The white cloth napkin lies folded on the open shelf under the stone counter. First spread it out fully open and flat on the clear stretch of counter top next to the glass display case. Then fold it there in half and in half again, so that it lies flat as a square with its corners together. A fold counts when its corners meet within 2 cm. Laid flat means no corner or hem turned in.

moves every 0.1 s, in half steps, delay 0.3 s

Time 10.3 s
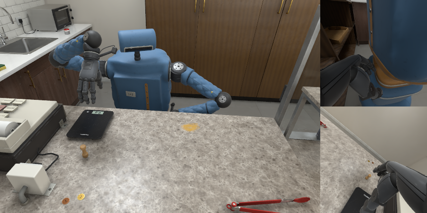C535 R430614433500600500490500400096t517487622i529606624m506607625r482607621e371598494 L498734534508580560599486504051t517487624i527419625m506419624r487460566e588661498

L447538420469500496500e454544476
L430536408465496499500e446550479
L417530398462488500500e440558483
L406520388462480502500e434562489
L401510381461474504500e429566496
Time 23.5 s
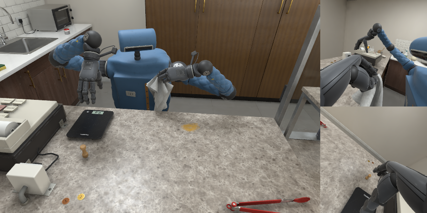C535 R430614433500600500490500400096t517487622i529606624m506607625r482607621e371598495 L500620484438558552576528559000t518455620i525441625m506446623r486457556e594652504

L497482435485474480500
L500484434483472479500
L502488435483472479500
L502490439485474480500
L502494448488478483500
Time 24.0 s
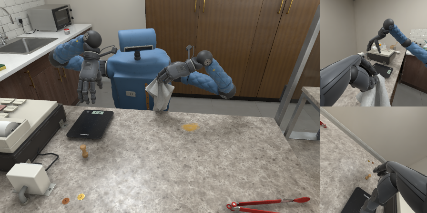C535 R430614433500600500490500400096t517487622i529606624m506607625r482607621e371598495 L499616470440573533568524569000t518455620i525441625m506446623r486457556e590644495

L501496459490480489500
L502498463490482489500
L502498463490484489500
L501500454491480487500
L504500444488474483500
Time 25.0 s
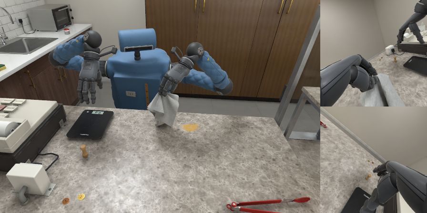C535 R430614433500600500490500400096t517487622i529606624m506607625r482607621e371598495 L502615438461592493540524588000t518455620i525441625m506446623r486457556e580632485

hold
L499498502
L501500489497494497500
L503500475494486493500
L504500469491484491500e490490493
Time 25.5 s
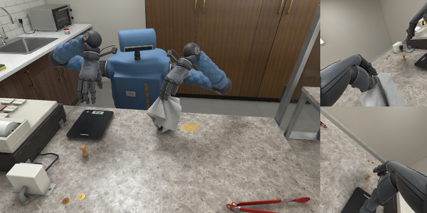C535 R430614433500600500490500400096t517487622i529606624m506607625r482607621e371598495 L503616430468593484533526591000t518455620i525441625m506446623r486457556e578631484

L505502465492484490500
L508504455490478489500
L507506442487472485500
L509510434486470483500
L509508434488470483500
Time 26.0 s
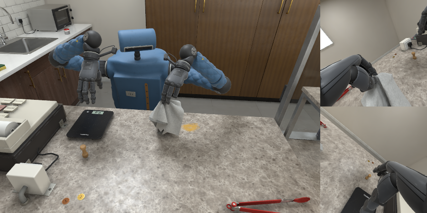C535 R430614433500600500490500400096t517487622i529606624m506607625r482607621e371598495 L505617423476594477524529592000t518455620i525441625m506446623r486457556e576629483

L507506452490478489500
L502502477494488493500
L501500494
L500496500498498499500
hold
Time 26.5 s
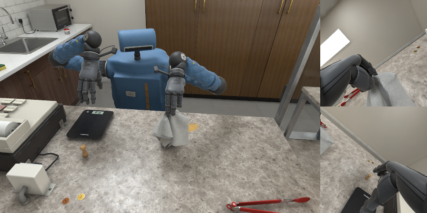C535 R430614433500600500490500400096t517487622i529606624m506607625r482607621e371598495 L508619406496593463506537593000t518455620i525441625m506446623r486457556e569627478

hold
hold
hold
L498498504
L496498505
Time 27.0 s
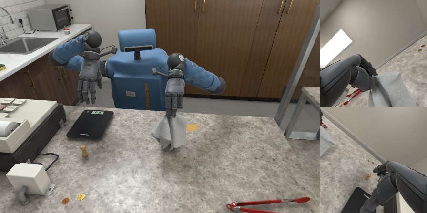C535 R430614433500600500490500400096t517487622i529606624m506607625r482607621e371598495 L509620404499593462504538593000t518455620i525441625m506446623r486457556e568627477

hold
L498496504
hold
hold
hold
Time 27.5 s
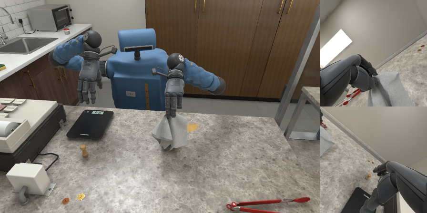C535 R430614433500600500490500400096t517487622i529606624m506607625r482607621e371598495 L508620405499593462504538593000t518455620i525441625m506446623r486457556e568627477

Rr501494501
Rr503467498
Rr505439475
Rr504446454
Rr502471452
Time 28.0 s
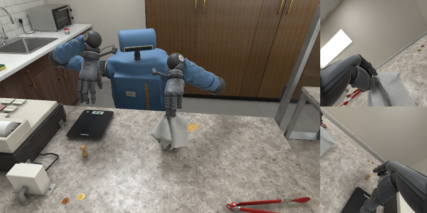C535 R430614433500600500490500400096t517487622i529606624m506607625r482605621e371598495 L508620405499593462504538593000t518455620i525441625m506446623r486457556e568627477

Rr500493471
hold
Rr500500496
R502498501500498500500t500504501i500497501m500496500 L498500508
R514502498500490500500i500496501m500495500 L494514523502498501500
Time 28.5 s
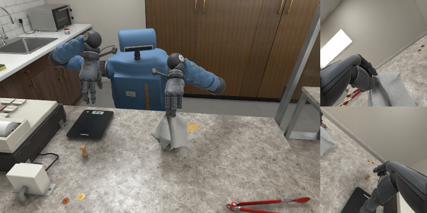C535 R430614433500600500490500400096t517487622i529606624m506607625r487540571e371598495 L508620405499593462504538593000t518455620i525441625m506446623r486457556e568627477

R527506495500480500500t500507501i499492501m500492500 L489528543503496499500
R537510491500472500500t500511501i499489500m500489500 L487538558504494500500e511512505
R542512491498468499500t500514501i499488500m500488500 L482544567506494501500e513512506
R544514490498466499500t500512500i499489500m500488500 L481548570507494499500e507512503
R545514488500466500500t500511500i499488500m500488500 L481550570507494499500
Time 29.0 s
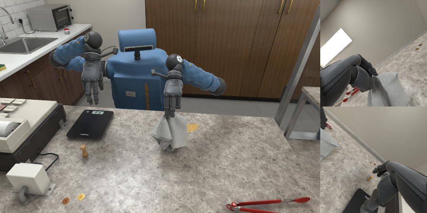C535 R432615433500600500495500400095t517491623i529602625m506603625r487540567e372599493 L507622408499593463503537593000t518455620i525441625m506446623r486457556e569629477

R543516487501466498500t500512500i499489500m500488500 L483548569509492500500
R541524488501466498500t500512500i499489500m500488500 L482550567511492501500e499504497
R537528486498466499500t500510500i499488500m500488500 L481548564515494500500e499482502
R535530485498466499500t500509500i500495500m500495500 L485548561517494501500e500474504
R535532487498468499500t500502500i499495500m500495500 L483546560519494502500e498472504
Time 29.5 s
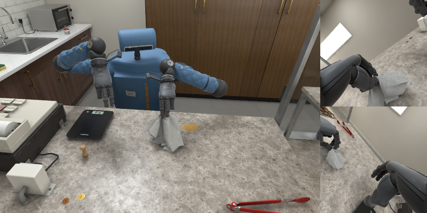C535 R446619429500600500529500404054t517511624i527581625m506582625r487540567e377604489 L502637428501595469496531595000t518455620i525441625m506446623r486457556e571632479

R533534486500468500500t500503500m500496500 L484548559520494500500e495470502
R530530487500468500500t500501500m500499500 L485546557520494500500e491472500
R527530488501472498500t500510498i500494499m500496499r500500498 L485544551519494502500e493474501
R526526492499478497500t500503500i500499500m500499500r500500499 L488536541514496502500e495478502
R521520497498482499500r500500501 L492530532513498501500e497488501
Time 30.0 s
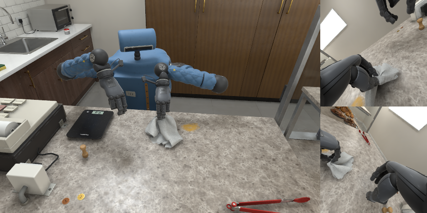C535 R455627425500600500555500417033t517521624i526571625m506571625r487540567e382611484 L498650443501598482491518598000t518455620i525441625m506446623r486457556e571625480

R518516499500486500500r500500501 L494524523511500501500e498496499
R513510500500490500500 L495518515508500502500e496496500
R508506502500494500500 L497510512506500501500
R504504502500496500500 L498504508
R501500503 L498502504
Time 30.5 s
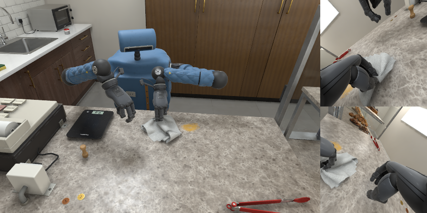C535 R463636421500600500573500432026t517526624i525568625m506568625r487540567e387617481 L495662455501600497487503599000t518455620i525441625m506446623r486457556e570620480

hold
hold
hold
hold
R498496504
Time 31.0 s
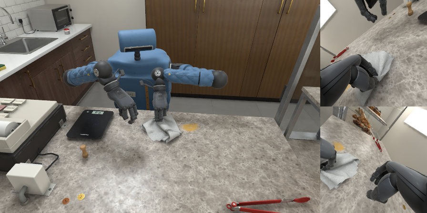C535 R464637421500600500576500435026t517525624i525568625m506568625r487540567e389618480 L495664456500600499487501599000t518455620i525441625m506446623r486457556e570620480

R497494505
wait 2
R501500503
R514508504498492499500
R532520508497484497500
R549528509498478495500
R558534509498474495500
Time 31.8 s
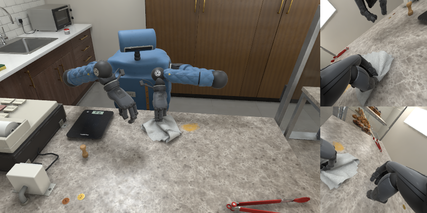C535 R464637422500600500576500435026t517525624i525568625m506568625r487540567e389618480 L495664456500600499487501599000t518455620i525441625m506446623r486457556e570620480

R562538509496472494500e542528491
R562540509496472494500
R558538509496472494500
R549538507496472494500t500501500i500499500m500499500e542518495
R538538504497476497500e533506500
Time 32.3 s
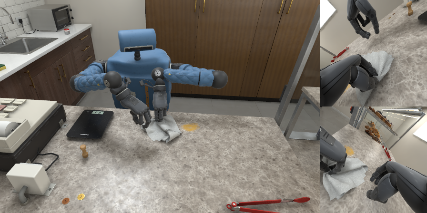C535 R477645423504600498588495452026t517525624i525568625m506568625r487540567e396624478 L495664456500600500487501599000t518455620i525441625m506446623r486457556e570620480

R525532503498482499500e530504501
R514524502500486500500e525506503
R507514503501492498500e515506500
R501506503e507504499
R497500501498500499500
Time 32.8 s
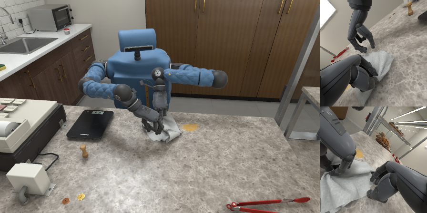C535 R491657424508600498597492475025t517526624i525567625m506567625r487540567e406628477 L495664456500600499487501599000t518455620i525441625m506446623r486457556e570620480

hold
hold
R498502504
R499508502t500501500m500499500
R499514502e504500500
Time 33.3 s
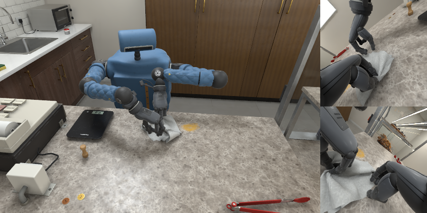C535 R491659424509600498597491478025t517526624i525567625m506567625r487540567e407628477 L495664456500600499487501599000t518455620i525441625m506446623r486457556e570620480

R499516502t500502500i500499500e505498498
R498514499t500501500
R498514499
R499508502
R498502504
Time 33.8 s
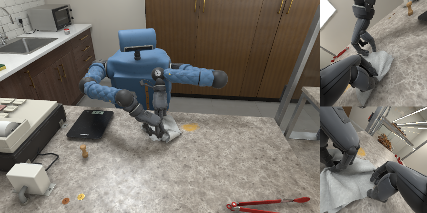C535 R492662424509600498597491478023t517528624i525567625m506566625r487540567e407628477 L495664456500600500487501599000t518455620i525441625m506446623r486457556e570620480

R497500503
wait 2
Rt499499500
R499502502
Rt499498500
R499504502
Rt499501500i500498500m500497500
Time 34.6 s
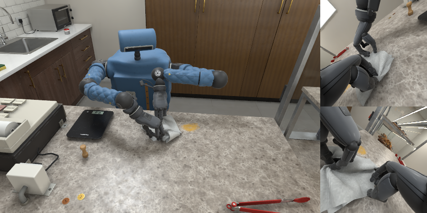C535 R492664423509600498597491477022t517528624i525566625m506566625r487540567e407630477 L495664456500600499487501599000t518455620i525441625m506446623r486457556e570620480

R499504502t500507499i500496499m500497499r500500499
R502504501t501516495i499492497m500493497r500500497
R504504502t503527490i499486496m500488495
R505500503t504529487i499485495m500486494r500500497
R505498504i499489496r500500497
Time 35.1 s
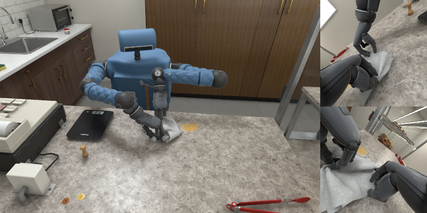C535 R492664423509600498597491477016t517531623i525563624m506564624r487540566e407630477 L495664456500600499487501599000t518455620i525441625m506446623r486457556e570620480

R503500503t503517491i499488495m500491496r500500497
R504502502t503517491i499487495m500490495r500500497
R504502502t503518491m500489495r500500497
Ri499486495m500489495
R501504503t503519490m500488495r500501498
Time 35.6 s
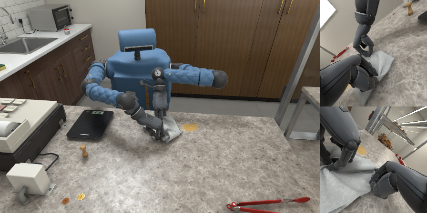C535 R493665423509600498597491477000t518549618i524556622m506556621r487540561e409630477 L495664456500600499487501599000t518455620i525441625m506446623r486457556e570620480

R501504503i499485494r500501498
Rt503521489i499485494m500488494
R499506502m500488494r500501499
Ri499484494
Rm500487493r500501499
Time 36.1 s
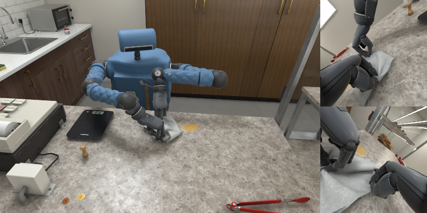C535 R494665423509600498597490477000t518548618i524555623m506554622r487541557e410630477 L495664456500600499487501599000t518455620i525441625m506446623r486457556e570620480

Rt504522488i499484493
Ri499483493m500487493
hold
R498506504t504523487
R498502504m500486492
R498496504
R498490504i499482492
R496482505t504523487e506486501
R492474507e499480502
R489472510e493478501
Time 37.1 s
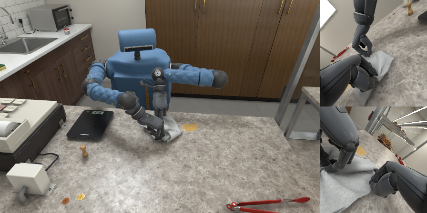C535 R494664423509600498597491477000t518549619i524555624m506553623r486542556e410630477 L495664456500600500487500599000t518455620i525441625m506446623r486457556e570620480

R488478512
R489478510500500500500
R491484509m500487492
R492488507
hold
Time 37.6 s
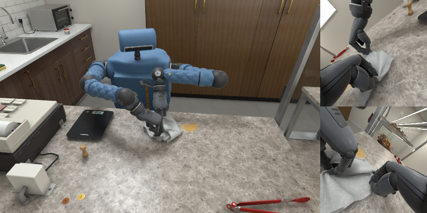C535 R492659424509600498597491477000t518550619i524556625m506552623r486542556e407625478 L495664456500600500487501599000t518455620i525441625m506446623r486457556e570620480

hold
hold
R493492497504500500500t504523487
R486488491510502498500
R481486489512504497500i498480491
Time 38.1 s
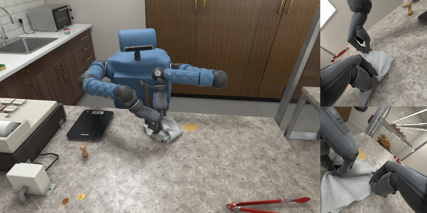C535 R491657425509600498597491478000t518550619i524556625m506552623r486542556e406624478 L495664456500600500487501599000t518455620i525441625m506446623r486457556e570620480

R476484485514504498500
R477482483514504498500
R480484486512504497500
R484488492510502498500
R487492499507502499500
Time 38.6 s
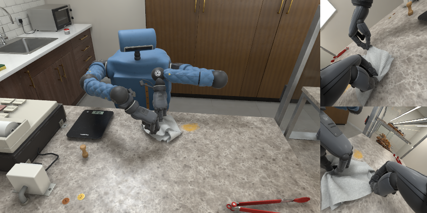C535 R488655422510599505597492475000t518550619i524556625m506552623r486542556e409624478 L495664456500600499487501599000t518455620i525441625m506446623r486457556e570620480

hold
hold
hold
hold
hold
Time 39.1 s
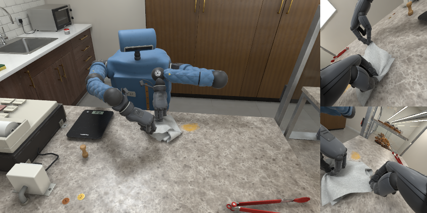C535 R485652419512598515596492472000t518550619i524556625m506552623r486542556e415624479 L495664456500600499487501599000t518455620i525441625m506446623r486457556e570620480

R496496505
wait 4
R496496500
R494496495
R494494493
R495494496
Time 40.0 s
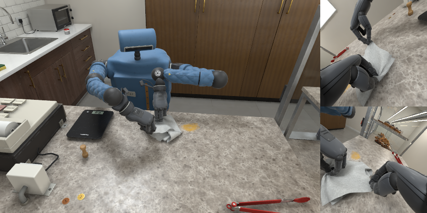C535 R485652419512598515596493472000t518550619i524556625m506552623r486542556e415623479 L495664456500600499487501599000t518455620i525441625m506446623r486457556e570620480

R495496502 L498498504
hold
hold
R495498506
hold
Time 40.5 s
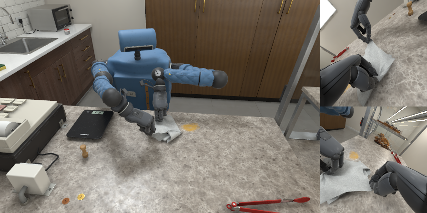C535 R484652417512598515596493472000t518550619i524556625m506552623r486542556e426622482 L495664456500600499487501599000t518455620i525441625m506446623r486457556e570620480

hold
hold
R497496507497500501500e480504495 Lt504474486
R498496510 Lt502481491i499516494m500510495r500501502
R497500512496500500500 L498498504t500497499i499506497m500501499r500502506
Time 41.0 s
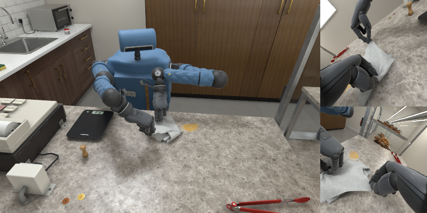C535 R484652416512598515596493472000t518550619i524556625m506552623r486542556e427622483 L495664456500600499487501599000t518455620i525441625m506446623r486457556e570620480

R499502517494500499500 Lt499509502i500501499m500496501r500501507
R498502519493502501500 Lt498518503i501494499m500488501r500500507
R501500518495502502500 L498496504t498514503i500498500m500493501r500501505
R502500519496500500500 L499494502t499511502i501493501m500492501r500501503
R501500518496500500500 L499490502t500504500i500497500m500497500
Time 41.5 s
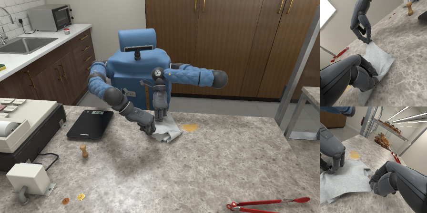C535 R484652418511599511596492473000t518550619i524556625m506552623r486542556e416623480 L495664456500600500487500599000t518456621i525441625m506445623r487459562e570620480

R499498517494500499500 L502480501t501507500i501493500m500493500
R497494516491502500500m500489493 L505466503
R496490518489502499500 L508448502t500504500
R495488520490504498500 L511438501
R493490519491504496500 L519438493500504500500
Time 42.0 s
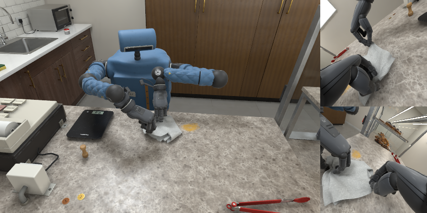C535 R485653421510599506596492472000t518551619i524557625m506549622r486542556e406623478 L495662456500600500487500599023t517473624i525433625m506433624r487460567e570619481

R493490519492504494500t504523487 L526446486500512500500t500499500
R496490518494506495500i498479491m500497499 L539460472500520500500
R498492519495506496500 L552470460500530500500
R499494517498504495500t505522487 L548482463500528500500i500501500m500501500
Ri498478490m500497499 L524492480e523510522
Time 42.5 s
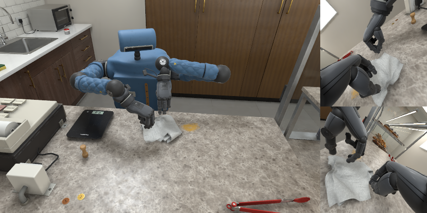C535 R484651425513599497594487470000t517552619i524556625m506541617r486542556e396622479 L500648454500600500491500600031t517477624i526430625m506430624r487460567e575615485

Ri498477490 Le503498503
Rt505523486 L497496503498500499500
Rt504519489i498480491m500499499r500501499
Rt502512493i499484494m500502502r500501498
Rt501505497i499488496m500505504r500501498
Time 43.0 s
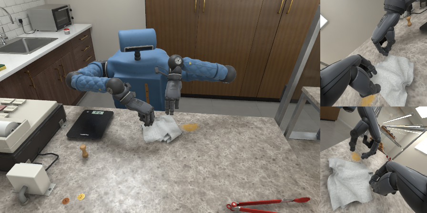C535 R484650428516599494593483467000t517552619i524557625m506541618r486542556e391621479 L509644447500600500508500600029t517476624i526430625m506431624r487460567e584619492

Rt500502498i499491497m500507504 L500496500500502500500t500499500
R497500501499502502500t499497499i499494498m500509505r500499503 L507494494500508500500t500494499i500503500m500502500r500500499
R499504497501504503500t498489502i500500499m500514507r500497506 L517492488498516499500t500499500i500501500m500499500r500500501
R501508494503506503500t498482503i501506501m500517507r500498507 L524490482497522501500t500494498i500503499m500503499r500500499
R499510493502508505500t497484503i500505501m500517507r500498509 L526490477497524501500t500493499i500503499m500504499
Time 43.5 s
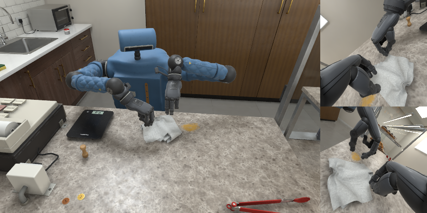C535 R484650428516599495593483467000t518550620i524557626m506541618r486543554e391621479 L509644447500600500508500600029t517476624i526431625m506431624r487460567e584619493

R499510493502508505500t497484502i501507501m500514504r500500506 L527490475497526501500t500496500i500502500m500503500
R499510493502508505500t499493501i500503500m500506501r500500504 L526488477497526501500t500503501i500499501m500499501r500500501
R499510493502508505500t500494501i500504499m500507500 L528488478497526501500t500507501i500497501
R499510493502508505500t501497500m500504499r500500501 L529490476497526501500m500498500
R499510493502508505500t501496500i500505499m500506499 L529490476497526501500
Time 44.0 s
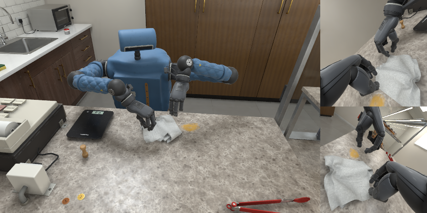C535 R484653426512599495592488462012t516532622i525563626m506559625r487540565e394621479 L516642441499600498528502596017t517468622i525435624m506435624r487460566e589623497

R499510493502506505500i500503500m500503500 L526490477497528501500m500499500
R498510495501506503500t500496501i500504500m500504500 L522490477497528501500
R499510497501506503500t500497501 L516492479498530499500
R499508497 L508496482498532499500
R501506498t501500500i500500499 L504498482498534499500
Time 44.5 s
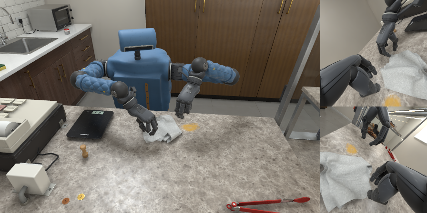C535 R484656423506600497589493455026t516526622i525568625m506568625r487540567e398620479 L524640434497600497551504586026t517474623i525432625m506432624r487460567e592626501

R500506500 L501498483500536500500e485498480
R499506502 L499498484500536500500
R497506501 L499498484498534499500
R498506499 L498500486498534499500
R498506499 L498498486500536500500
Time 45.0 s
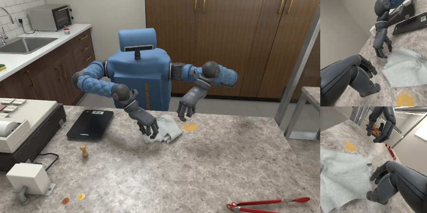C535 R485659421505600498588495453031t517523623i526570625m506570625r487540567e399621479 L527640428496600497573505568026t517475623i525432625m506432624r487460567e590627498

R499506502 L497500488500536500500
R498508504 L493500490500536500500
R498510504 L494500495501534498500
R498508504 L494500495501532498500
R498506504 L494500495498530499500
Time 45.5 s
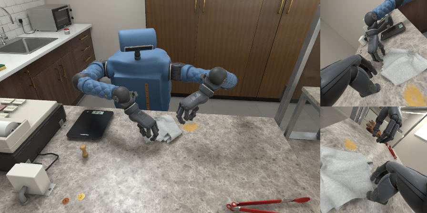C535 R485661421505600498588495453030t517523623i526570624m506570625r487540567e399623478 L527640424495600498591505540026t517475623i525432625m506432624r487460567e584628490

R498504504 L495498496498522499500
R497502503 L496498498500512500500
hold
hold
Rt500500501
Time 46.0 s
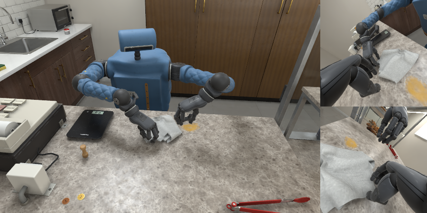C535 R485664421505600498588495453030t517523623i526570624m506570625r487540567e399624478 L526641421495600499599505510026t517475623i525432625m506432624r487460567e577628483

R498502504
Rm500498500
R499504502t500502500
Rt501513497i500494499m500493498r500500498
Rt502523493i499489497m500489496r500500497
Rt502525492i499488497m500489496
R498500504t502518493i499490497m500491496r500500497
R497498505t501509497i499493499m500494498r500500497
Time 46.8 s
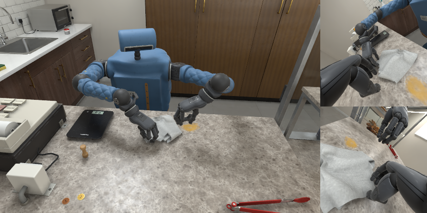C535 R485664421505600498588495453025t517527623i526569624m506567624r487540566e399624478 L525641421495600500600505508026t517475623i525432625m506432624r487460567e576628483

R498500504t501505499i500494499m500496500r500500497
R497502501t500502500i500496499m500498500r500500497
R499504502t500499502i500497500m500499501
R497506503t499496502i500498500m500501501r500501497
Rt499494503i500500501
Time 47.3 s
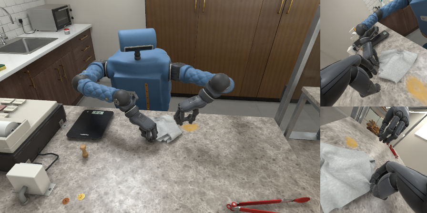C535 R485665421505600497588494453000t519546618i525560623m506556621r487541561e399625478 L526641421495600500600505508026t517475623i525432625m506432624r487460567e576628483

R497506503i500500501m500501501
Rt499495502m500501501r500500501
Rt499493503i500503502m500502502r500499509
R497506503t499494502i500503501m500502501
R497506503t500504499i500498499m500496499r500500505
R497506503t501513495i499493497m500491496r500501498
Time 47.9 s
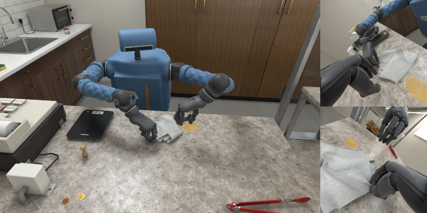C535 R485665421506600497588494453000t518542621i524558623m506557623r487541558e399625478 L526641421495600500600505508026t517475623i525432625m506432624r487460567e576628483

R497504503t502515494i499492497m500491496r500500497
Rt503518491i499490496m500491495r500500497
Rt503519491i499489496r500500497
hold
R498504504r500500497
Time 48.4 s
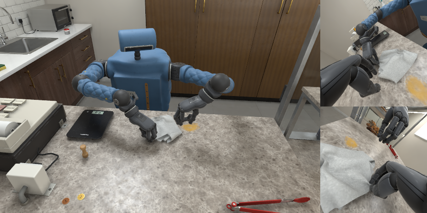C535 R485665421505600497588494453000t517544621i524557623m506555623r487541563e399625478 L525641421495600500600505508026t517475623i525432625m506432624r487460567e576628483

Rt503519491m500491495
Ri499488496r500501497
hold
hold
R498496504t503520491m500490496r500501499
